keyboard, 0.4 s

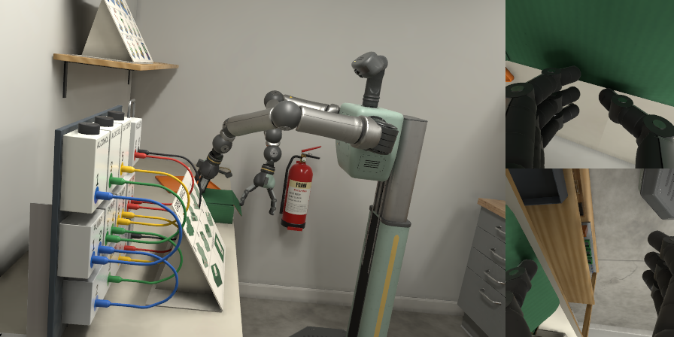R 91 559 1845, -16 96 -22, 99 17 3, 114, tips 0 -66 145, 23 66 146, 0 66 147, -23 66 147. L -158 505 1795, -33 91 25, 6 28 -96, 19, tips 0 19 145, 23 -18 147, 0 -18 146, -23 -18 147. Base. Camera 1451, 3 21 98, 99 -13 0

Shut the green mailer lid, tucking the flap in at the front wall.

R> d6 r14 w1 q1 l2 z2 thumb 0 -1 0 L> r3 z5
